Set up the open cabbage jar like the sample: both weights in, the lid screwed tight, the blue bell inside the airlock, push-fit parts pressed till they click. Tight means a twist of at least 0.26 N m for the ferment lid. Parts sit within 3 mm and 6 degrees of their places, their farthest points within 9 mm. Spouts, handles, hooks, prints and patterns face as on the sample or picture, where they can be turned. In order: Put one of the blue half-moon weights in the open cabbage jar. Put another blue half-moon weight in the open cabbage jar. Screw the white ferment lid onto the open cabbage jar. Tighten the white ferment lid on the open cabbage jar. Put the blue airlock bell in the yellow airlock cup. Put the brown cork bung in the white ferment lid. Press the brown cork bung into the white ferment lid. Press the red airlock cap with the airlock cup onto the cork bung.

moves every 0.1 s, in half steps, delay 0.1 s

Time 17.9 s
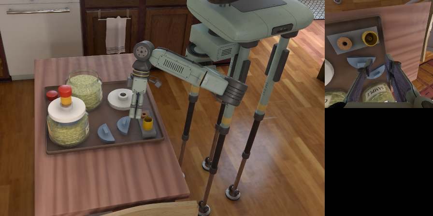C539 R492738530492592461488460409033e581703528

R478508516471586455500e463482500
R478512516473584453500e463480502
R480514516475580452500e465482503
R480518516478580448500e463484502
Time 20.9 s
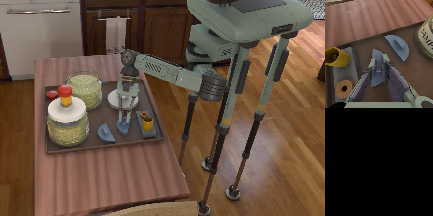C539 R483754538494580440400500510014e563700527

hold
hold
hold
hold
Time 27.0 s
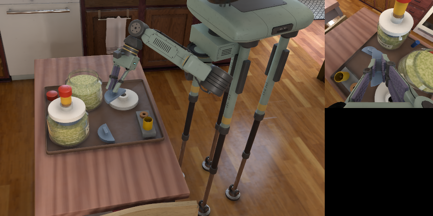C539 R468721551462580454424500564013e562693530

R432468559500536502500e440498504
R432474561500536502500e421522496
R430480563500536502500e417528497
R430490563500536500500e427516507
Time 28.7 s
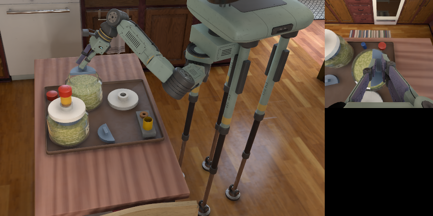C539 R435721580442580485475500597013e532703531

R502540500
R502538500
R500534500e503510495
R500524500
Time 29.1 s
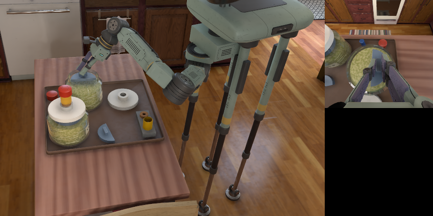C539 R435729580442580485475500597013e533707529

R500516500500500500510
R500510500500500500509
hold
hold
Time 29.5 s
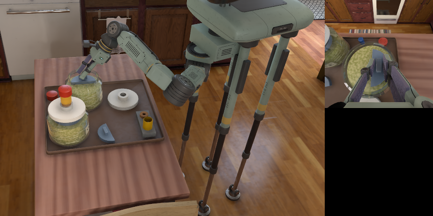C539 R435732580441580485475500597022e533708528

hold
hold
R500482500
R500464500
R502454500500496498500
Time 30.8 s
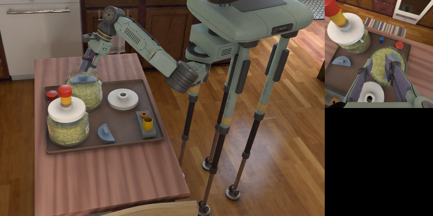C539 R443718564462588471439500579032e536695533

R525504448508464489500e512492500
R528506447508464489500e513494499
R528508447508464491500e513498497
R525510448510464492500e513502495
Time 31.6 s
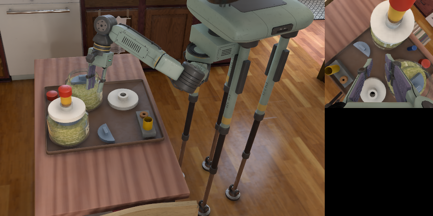C539 R454722542489595472407500538032e541695531

R524522452511466496500
R524524452513464499500e519512490
R524526454513464499500e519512490
R524528456513464499500e517514489
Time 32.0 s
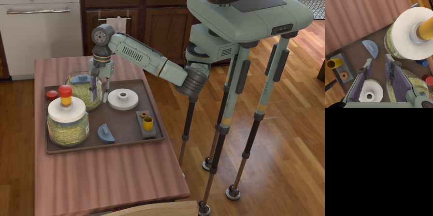C539 R460727532497598479401499512032e545698529

R521532457513466499500e517522487
R518538461513466499500e513522488
R518544463512464500500
R514546470512464502500
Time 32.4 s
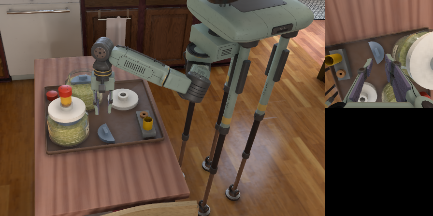C539 R464735524502599489401500486032e548703526

R513550478512466502500
R507550485512468502500
R504548491511470504500e519526490
R503536495507478504500e517510495
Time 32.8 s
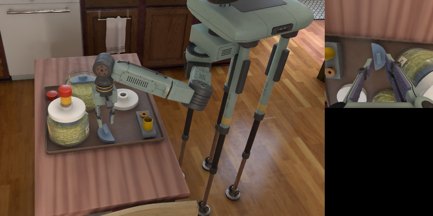C539 R465746520501600498407500463032e552710524

R502522498504486503500e513500499
R500508500502494500500e506496501
hold
R500500500
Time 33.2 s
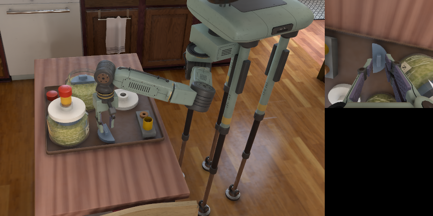C539 R466749520500600500410500457032e553710524

hold
R500502500500500502497
R498510500
R500518500
R500528500
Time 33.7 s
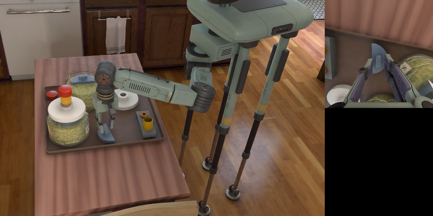C539 R466750520500600500410500457029e554710523

R500532500
R500528500
R500520500
hold
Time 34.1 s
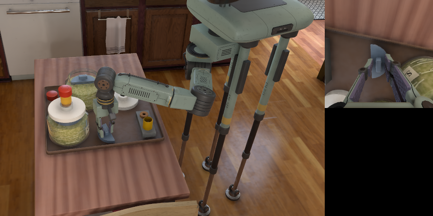C539 R466756520500600500410500457029e554714522

hold
R500500500500500500471
hold
hold
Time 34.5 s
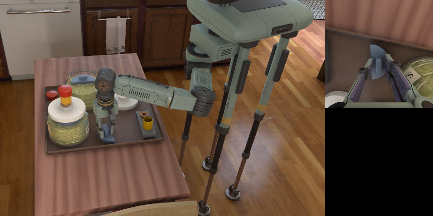C539 R466757520500600500410500457025e554714522

hold
hold
hold
hold
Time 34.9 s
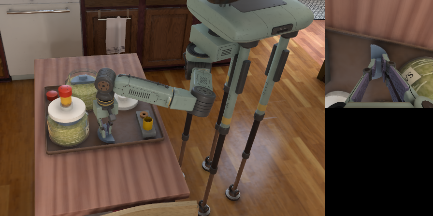C539 R466757520500600500410500457014e554714522

hold
hold
hold
R500482500500494500500e499482504
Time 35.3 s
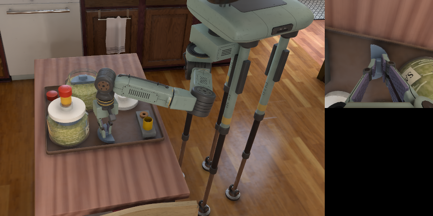C539 R466757520500600500410500457013e554714522

R500464500500486500500
R499440504500476500500
R497424505500466500500
R494418511500462500500e486450519
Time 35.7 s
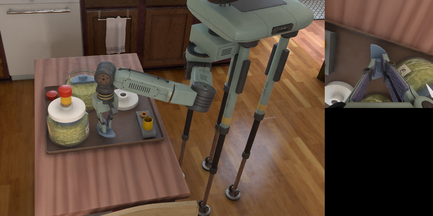C539 R466748520500600500416500445013e554710523

R490418516500460500500e483446523
R489424522500462500500e479452522
R486426528500462500500e477454524
R480432539500462500500e472454527
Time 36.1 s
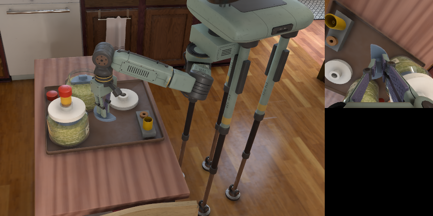C539 R463729525500600500438500421013e549697529

R474440548500462500500e468458528
R470450555500462500500e466462528
R467460562500462500500e466466528
R466472566500462500500e462478525
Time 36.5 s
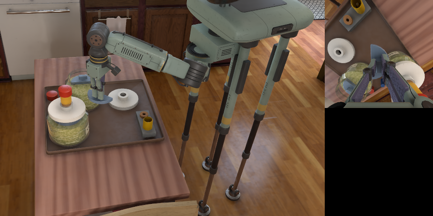C539 R457718536500600500463500407013e542688535

R463482568500462500500e456498515
R461490571502460500500
R461498571502460500500
R463504572500462500500e456504517
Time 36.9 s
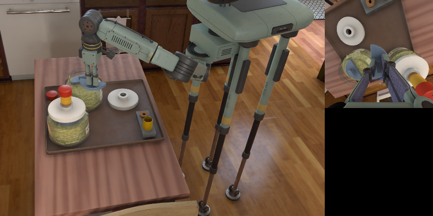C539 R450716549500600500487500401013e534688538

R463508570500462500500e454510517
R464514566500464500500e459506518
R469518559500466500500e467498520
R479516543500476502500e480502510
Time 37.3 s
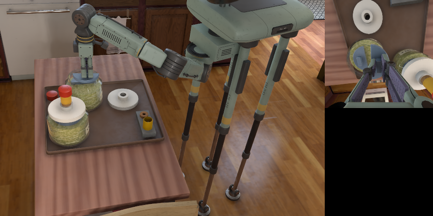C539 R441718565501600499517499402013e523688543

R487516524502484502500e485510501
R494508509502492500500e492510498
hold
hold
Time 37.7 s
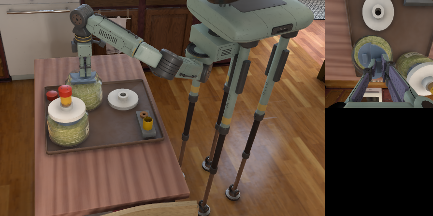C539 R439721569500600500525500403013e521689543

hold
R500512498
R500526498
R500536498
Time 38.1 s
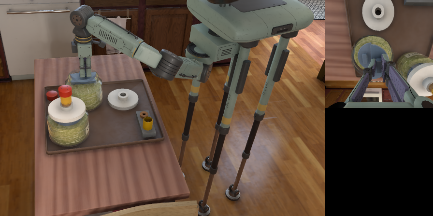C539 R440723569500600500525500403013e521691542

R500542500
R500540500
R500534500e506510491
R500524500
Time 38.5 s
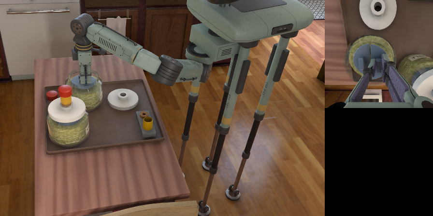C539 R439732569500600500525500403013e522694540

R502516500500500500510
R500508500500500500508
hold
hold
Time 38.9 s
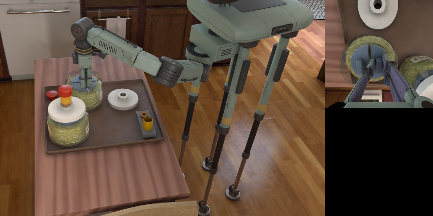C539 R440734569500600500525500403022e522695539

hold
hold
R500482500
R502462500
R508446502
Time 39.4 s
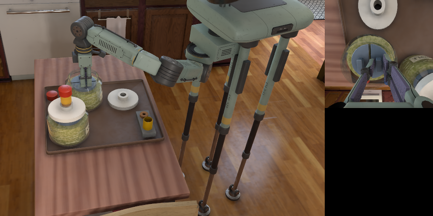C539 R440730568500600500525500403022e522694540

R519444506500500500540e512472511
R552466517500500500540e542474493
R589492525500500500540e571486474
R604520528500500500535e583500464
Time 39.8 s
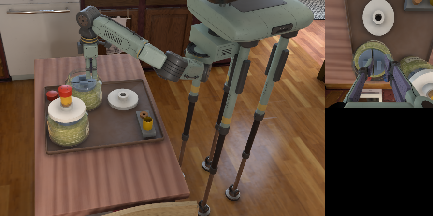C539 R450723572500600500525500403038e530689539

R603540528e581510464
R596558528e575520465
R587568524e563528470
R570580519e550532474
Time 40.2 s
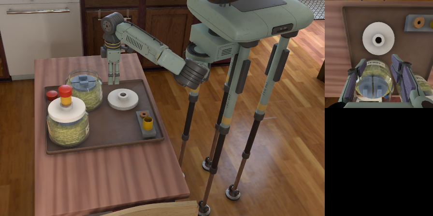C539 R471734577499600499525500403064e546692532

R552584515e537534477
R531570510
R513546505
R504522501
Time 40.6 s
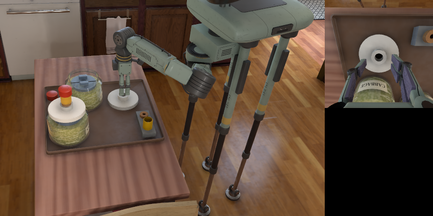C539 R478748580500600500525500403064e552698528

hold
R500500500
hold
R498504500500500500497
R500516500
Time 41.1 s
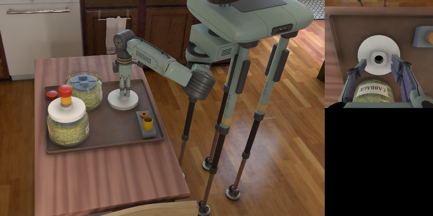C539 R478749580500600500525500403064e551699528

R500530500
R500534500
R500530500
R500518500
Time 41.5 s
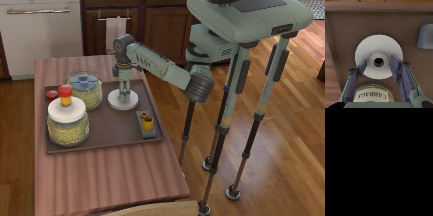C539 R478756580500600500525500403061e551702526

hold
hold
R500500500500500500460
R500500500500500500460
R500500500500500500460
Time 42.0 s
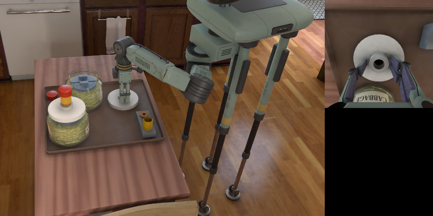C539 R478756580500600500525500403060e551702526

R500500500500500500460
R500500500500500500460
R500500500500500500490
R500500500500500500490
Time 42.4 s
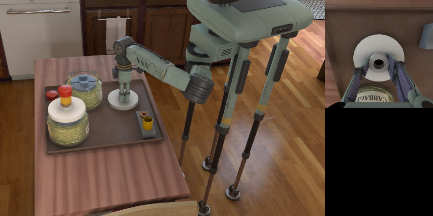C539 R478756580500600500525500403047e551702526

R500500500500500500490
hold
hold
hold
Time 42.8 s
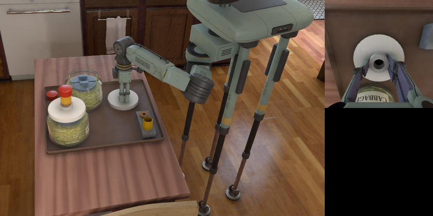C539 R478756580500600500525500403046e551702526

hold
R500478500e503484505
R500452500e504474509
R500420500e503466515
R498398500e500462518
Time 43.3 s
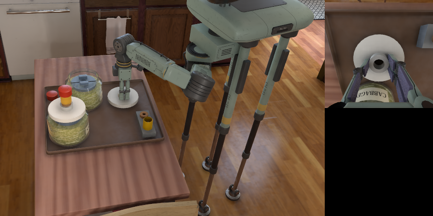C539 R478749580500600500525500403046e552698528

R496390499e495456523
R490386498e488454526
R474392497e463472521
R456406495e437486519
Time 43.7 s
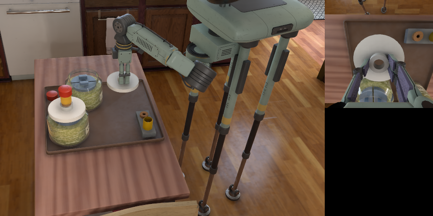C539 R477726579500600500525500403046e548690533

R426438491
R402466488
R389492485
R387508485e417502536
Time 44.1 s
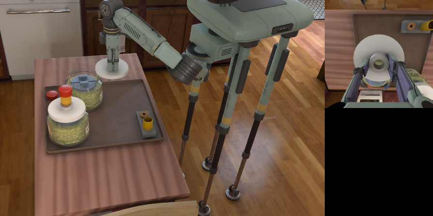C539 R460714577501600501525500403046e531688539

R393518486e425508535
R403524486e432512533
R435528490
R466528495
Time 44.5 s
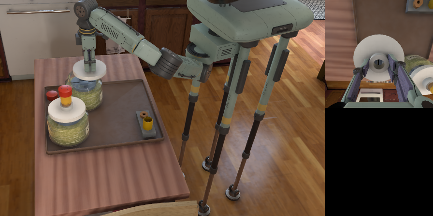C539 R441716575501600500525500403046e518689545

R486518497
hold
hold
hold
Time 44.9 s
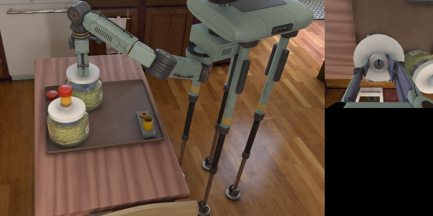C539 R436720574500600500525500403046e516691546

R500508500
R500516500
R500518500
R500514500
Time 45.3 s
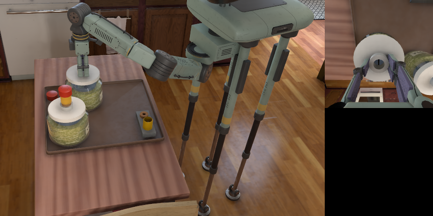C539 R436723574500600500525500403046e516693545

R502514502
R502512500
R500506500
R500506500
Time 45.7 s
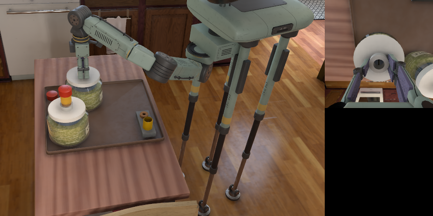C539 R436724574500600500525500403046e516694544

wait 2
R500506500500546500500e496510497
R500506500500592500500
R500506500500612500500e487526493
R500506500500614500500
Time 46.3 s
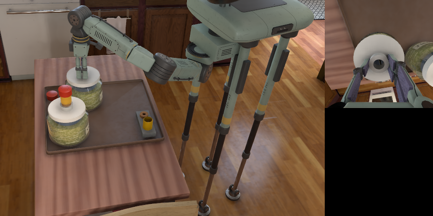C539 R436725574500600500483500401046e514697543

R500506500500614500500e489524494
R500506500500614500500e493516496
R500506500500612500500e502500498
R500506500500612500500e500502498
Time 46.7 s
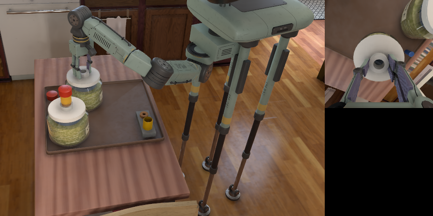C539 R436725574500600500416500446046e513700543

R500506500500614500500e498508498
R500506500500614500500e502500498
R500506500500612500500e500504498
R500506500500614500500e502500498
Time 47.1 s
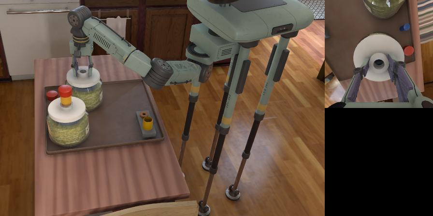C539 R436725574500600500403500526046e513700542

R500506500500614500500e504498499
R500506500500614500500
R500506500500612500500e498506498
R500506500500608500500e504494499
